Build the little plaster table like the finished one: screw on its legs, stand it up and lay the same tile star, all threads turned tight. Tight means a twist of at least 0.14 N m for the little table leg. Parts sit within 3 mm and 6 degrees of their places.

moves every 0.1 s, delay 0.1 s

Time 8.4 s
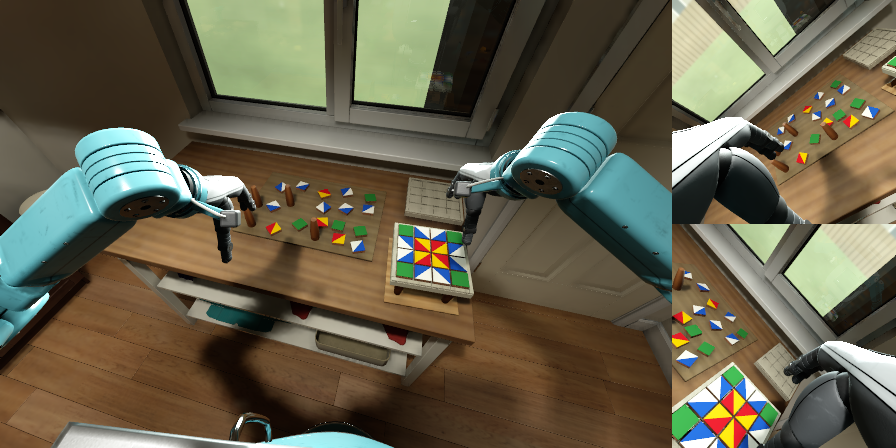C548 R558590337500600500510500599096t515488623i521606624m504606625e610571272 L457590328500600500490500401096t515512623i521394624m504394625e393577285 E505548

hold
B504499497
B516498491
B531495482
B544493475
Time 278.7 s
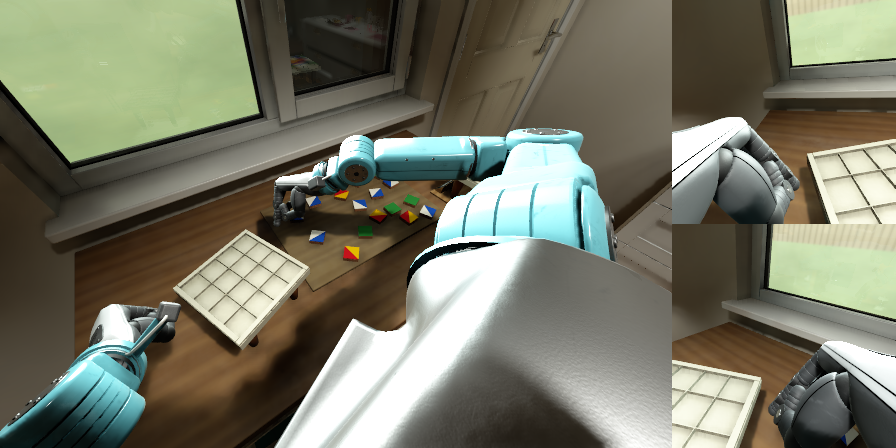C547 R469605351458583464430496572000t521544580i518546624m506544574e577559339 L432605298517583553593505463000t521456580i518453624m506457574e405576203 E443547

hold
hold
hold
Rt500500501i499503501
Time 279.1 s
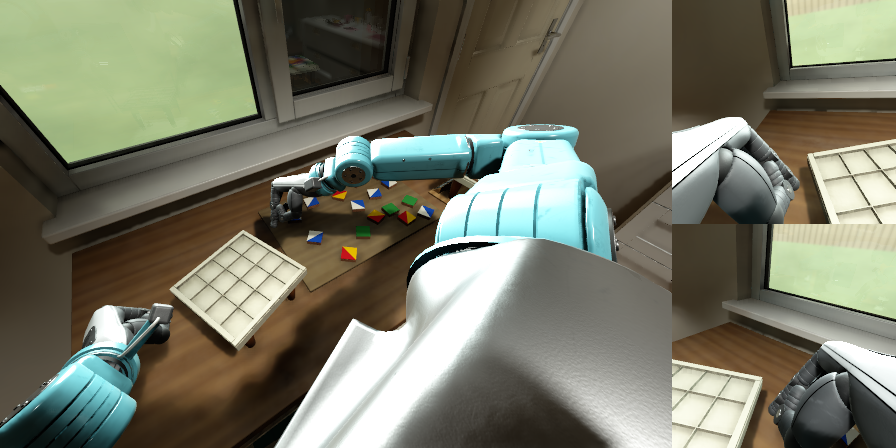C547 R467605351458583464430496572000t521544580i518546624m506544574e577558340 L431604298517583553593505463000t521456580i518453624m506457574e405576203 E443547

Rt500500511i498515504
Rt498487535i497533505
Rt495460542i498549501
Rt495449528i500544496
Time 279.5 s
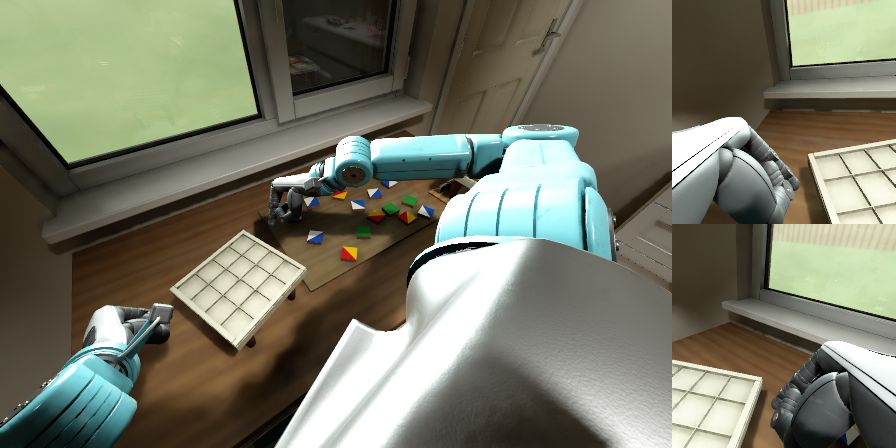C547 R467605351458583464430496572000t520543596i515562628m506544574e577558340 L431605298517583553593505463000t521456580i518453624m506457574e405576203 E443547

Rt497459508
Rt499478499
hold
Rt500497499
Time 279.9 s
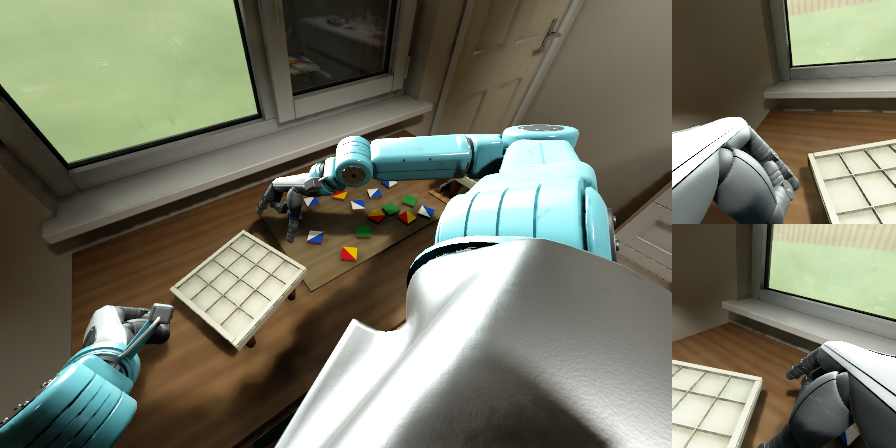C547 R467605351458583464430496572068t515491624i515605624m506544574e577558340 L431605298517583553593505463000t521456580i518453624m506457574e405576203 E443547

R500499500 L500498495502500502500
R500495500 L499494483505501508500
R500493506501503498500t500508501i500496501 L499492472508501513500
R501494521503512495500t500513502i500490502 L499494468510502515500
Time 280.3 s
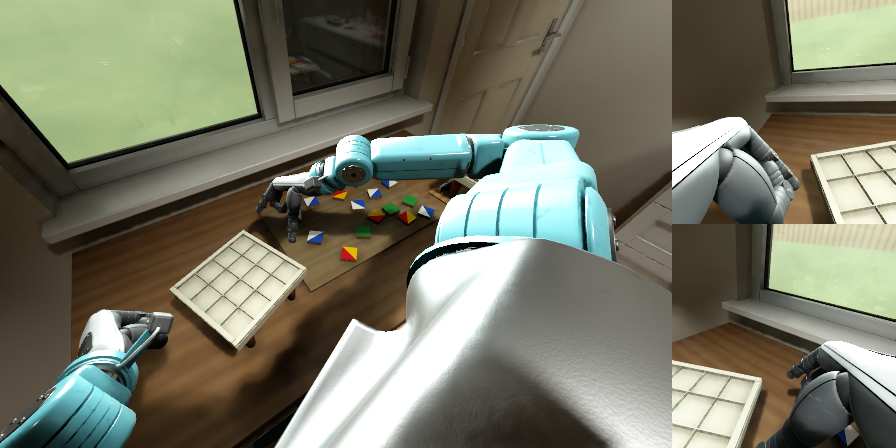C547 R467604351458583464430496572072t515488623i515605624m506544574e577558340 L431603295514582556592510463000t521456580i518453624m506457574e404576200 E443547

R501496534504519492500t500514501i500488501 L499497473508501512500e496503474
R502498535504519492500i500487496 L500499486504501506500
R502499531504516493500i500489491
R503500528503515494500t500501497i500489484e488480511
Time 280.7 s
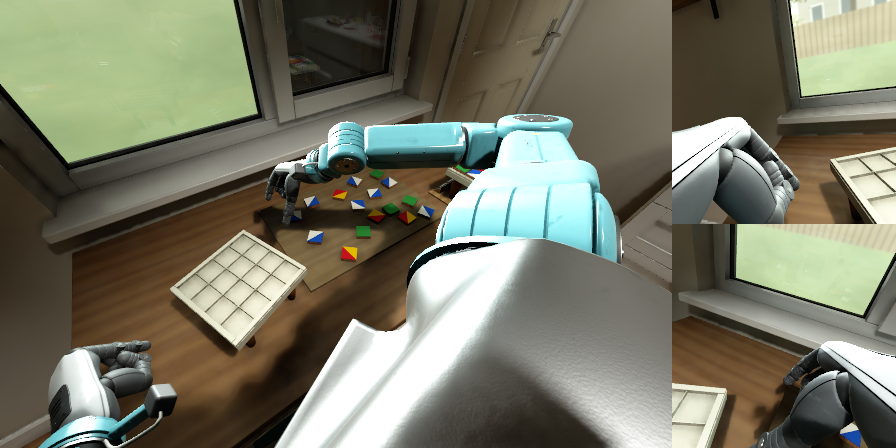C547 R468602363459588476447498585048t515504626i515590625m506544574e573555343 L430601285502577564588529463000t521456580i518453624m506457574e403577190 E443547

R504499528503515494500t500505492i501490486e488493508 L500500500500500500500
R507500538503519492500t500511484i500497492e486527502
R510503551503524489500t500510485i500498498e476545501
R513506557502526488500t500505495e468542502
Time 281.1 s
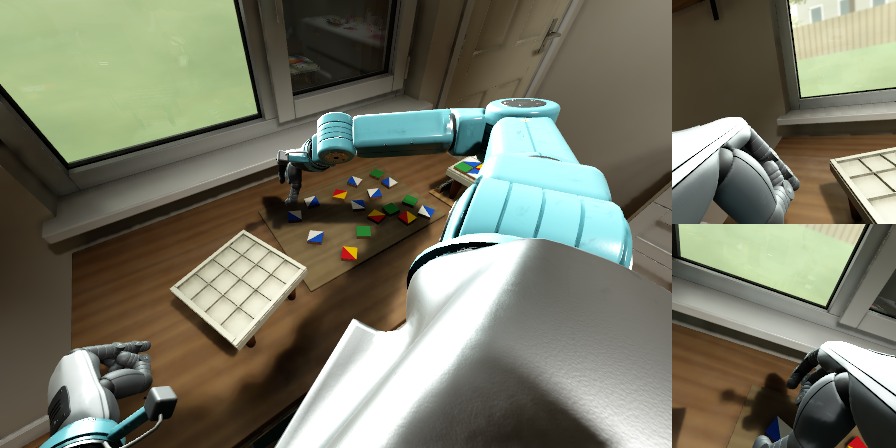C547 R471602377464593490468498595034t516511617i516577608m506544574e568554346 L430601285502576564588529463000t521456580i518453624m506457574e403577190 E443547

R516508559501526488500t500503502i501492498m500500498e465530504
R521512558500525488500t500500498i500499500m500500501e466520504
R525515557499523489500t500501495i500501500m500500501
R530518554498521490500t500501496m500500501
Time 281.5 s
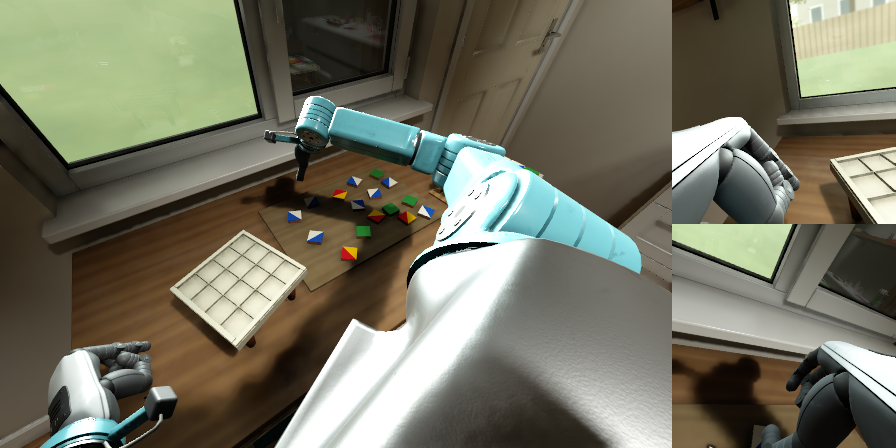C547 R478606402479598501505500600026t516517611i517573607m506544573e555567348 L430601285502577564588529463000t521456580i518453624m506457574e403578190 E443547

R535522550498519491500t499501501i500497499m500500499
R540527544498517493500t500501499i500501500m500500499
R544531537498515494500i500501500m501500500
R548534525498512494500t501500499m500500501
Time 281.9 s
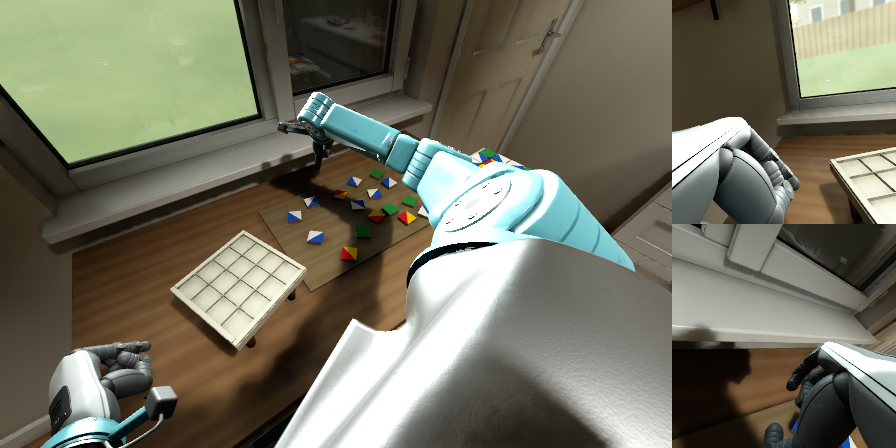C547 R493615422492600501533502595026t515518608i516574607m506544574e544570349 L430602285502577564588529463000t521456580i518453624m506457574e403578190 E443547

R550536512498510495500
R543534502499508497500
R531529497500506498500
R517519496
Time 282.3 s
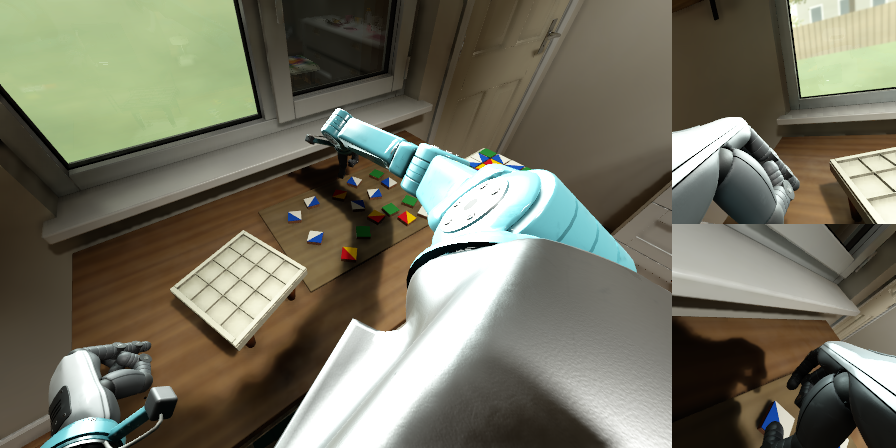C547 R512629429498600499547502588027t516518607i516576607m506544575e545572348 L430602285502577564588529463000t521456580i518453624m506457574e403578190 E443547

hold
R501501499
hold
hold
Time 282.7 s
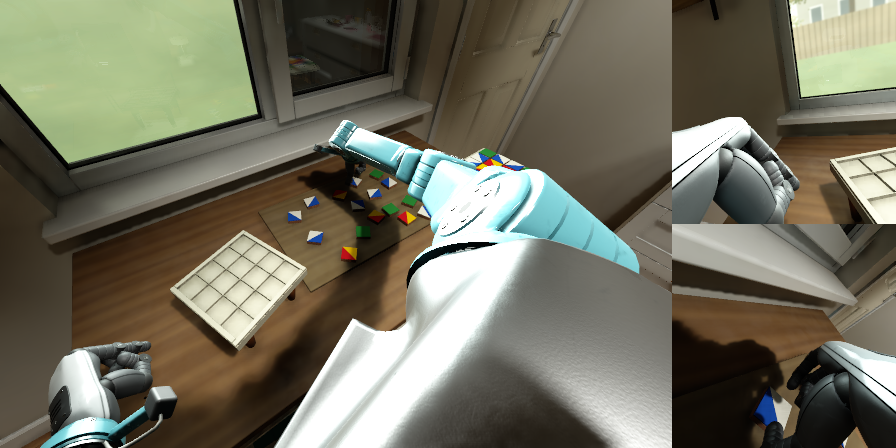C547 R516634428499600499549501587027t516518607i516576607m506544575e547574347 L430602285502577564588529463000t521456580i518453624m506457574e403578190 E443547

R500505501499500500500
R500509501
R499509500
R500507500t500503499i500498500
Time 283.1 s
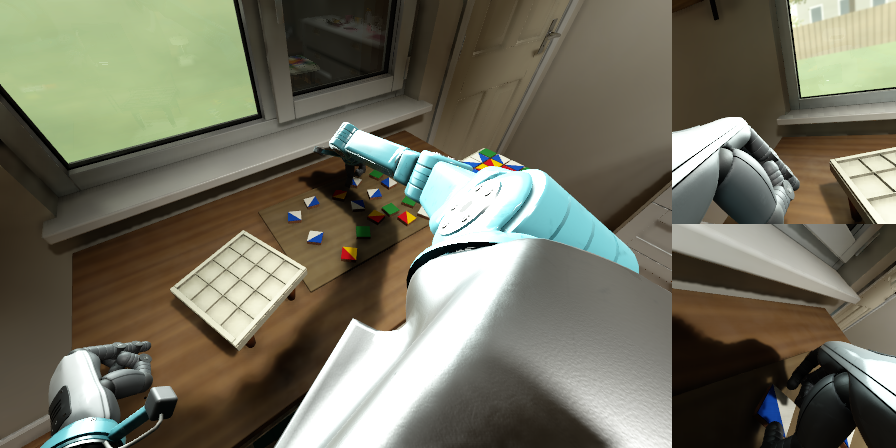C547 R517636428499600498549502587027t516518607i516576607m506544575e546574347 L430602285502577564588529463000t521456580i518453624m506457574e403578190 E443547

R500505500t500505500i500495501
R500502500
Ri501495500
Rt500497500i500499499
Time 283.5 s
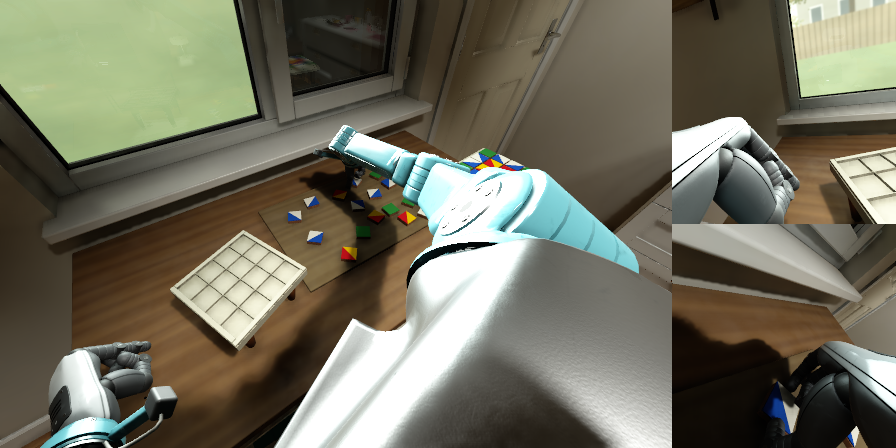C547 R516638428499600498549502587021t516522607i517572608m506544575e545575347 L430602285502577564588529463000t521456580i518453624m506457574e403578190 E443547

Rt500500499i500498498m500500499
R499498499t500502499i500497499m500500497
R495487494500497500500
R489475486500493500500t500503499i500496499m500500497e521488502
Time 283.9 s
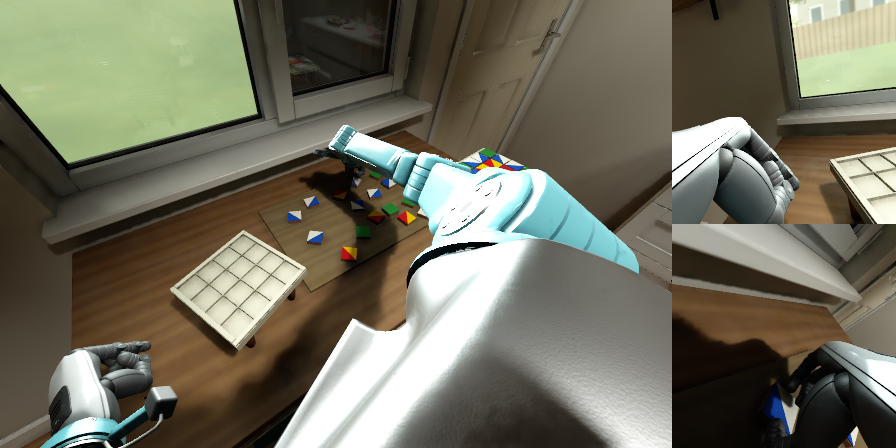C547 R516637427499600498549502587020t516521606i517570607m506544573e545575347 L430602285502577564588529463000t521456580i518453624m506457574e403578190 E443547

R479467473500487500500t500504499i501494498m500500497e529483502
R470467461500482500500m500500497e529481501
R465469454499480500500t500505499i501493498m500500497e524481500
R463472452499479500500t500505498m500500497
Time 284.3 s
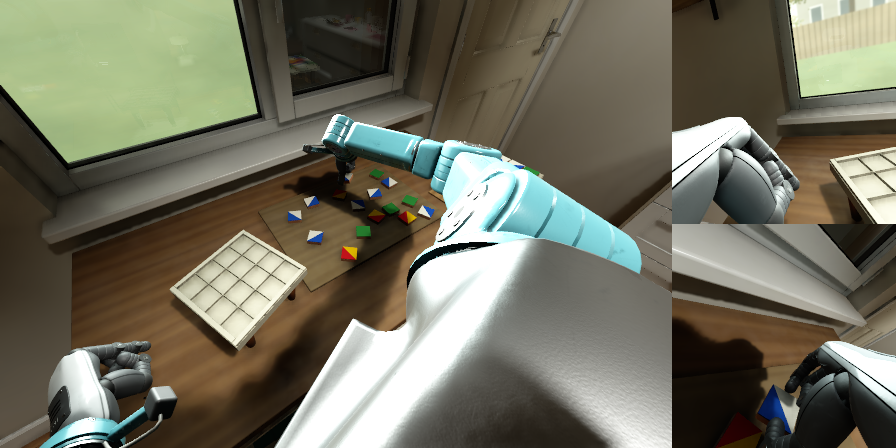C547 R506623415500600499530501595020t517522607i517570608m506544569e556569347 L430601285502577564588529463000t521456580i518453624m506457574e403578190 E443547

R462475451499479500500m500500497
R462477450499479500500
R461479450499479500500m500500497
R460481450499479500500
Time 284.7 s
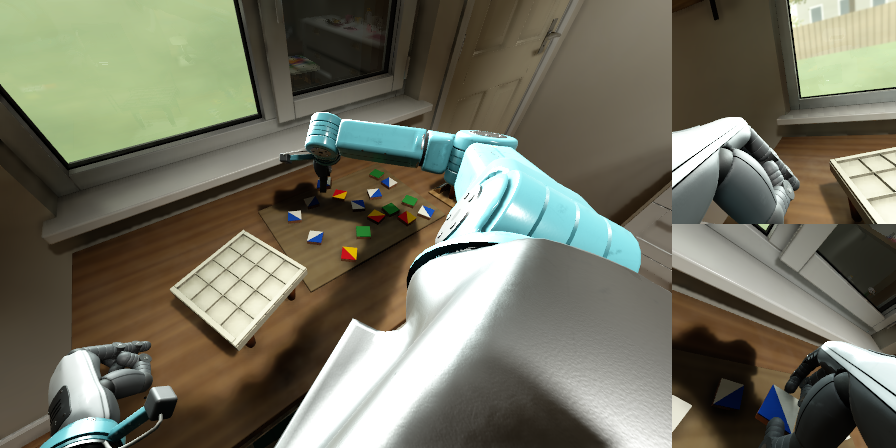C547 R491613395501600499501501600020t517522607i517570608m506544566e561564347 L430601285502577564588529463000t521456580i518453624m506457574e403578190 E443547

R460484449499479500500
R460486448499479500500m500501499
R459488448499479500500
R459490448499479500500
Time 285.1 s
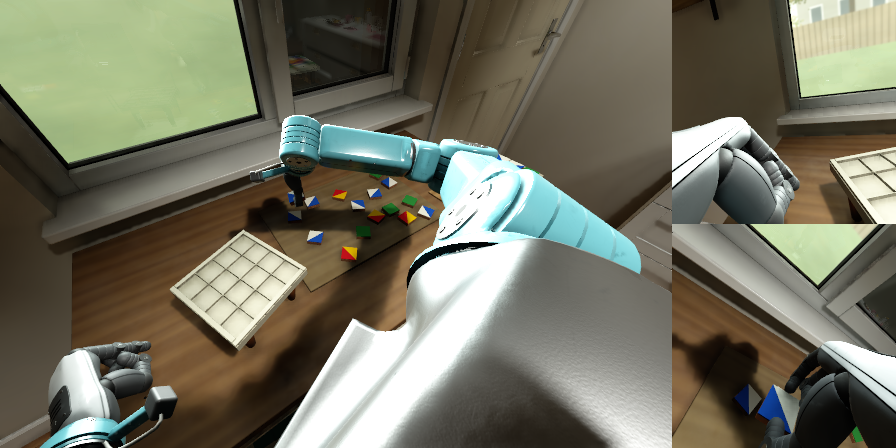C547 R474607373501600498471502596020t517522607i517570608m506544563e555568347 L430601285502577564588529463000t521456580i518453624m506457574e403578190 E443547

R459492448500479501500e467516499
R460495448500479501500
R460498448499479500500
R460500448499479500500
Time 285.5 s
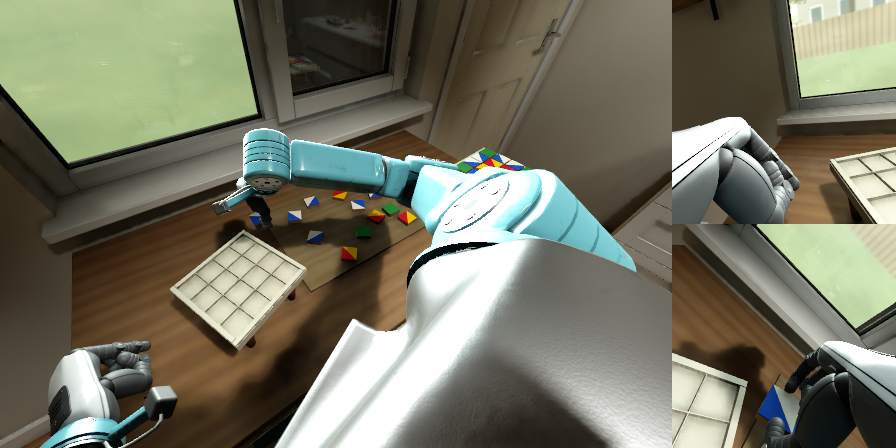C547 R457604351502600499443502582020t517522607i517570608m506545563e541576347 L430601285502577564588529463000t521456580i518453624m506457574e403578190 E443547

R460504449500480500500
R463508453500481500500
R471512463499485500500
R481514475499490501500
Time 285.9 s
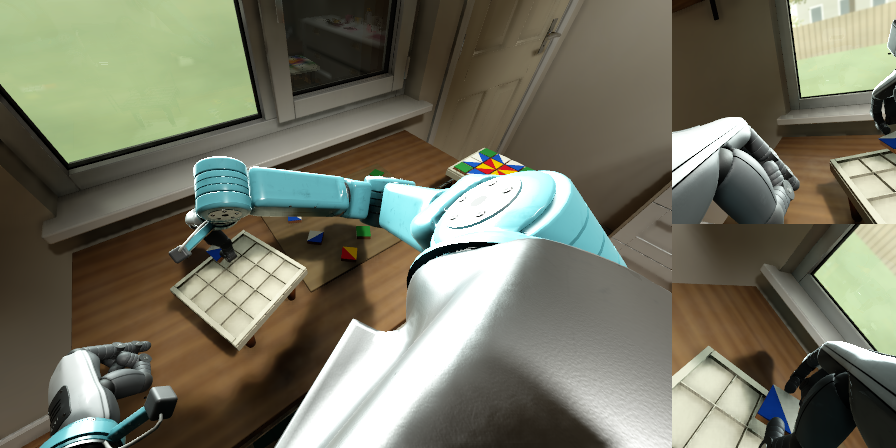C547 R441606331503600500422502563020t517522607i517570608m506545563e524583342 L430601285502577564588529463000t521456580i518453624m506457574e403577190 E443547

R491509487500495501500
R498503496500498500500
R500500500
hold
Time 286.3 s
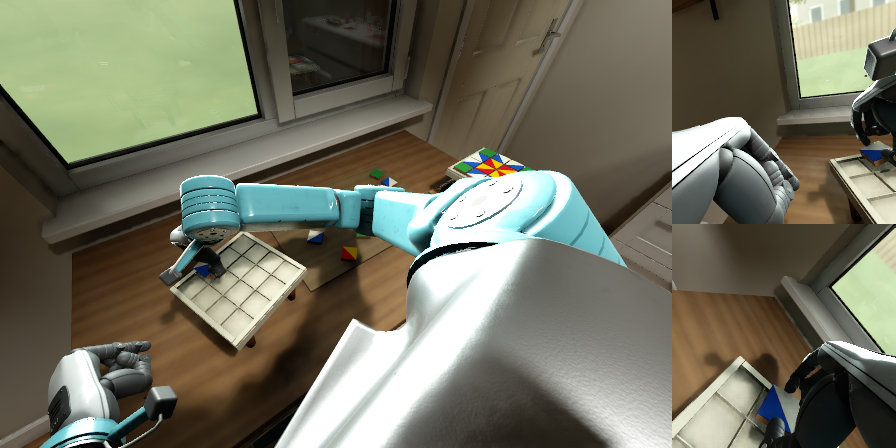C547 R437609326502600499418502557020t517522607i517570608m506545563e520585340 L430601285502577564588529463000t521456580i518453624m506457574e403577190 E443547

hold
R501503502487500510500e526501504
R502505503477500518500
R504505504482501514500
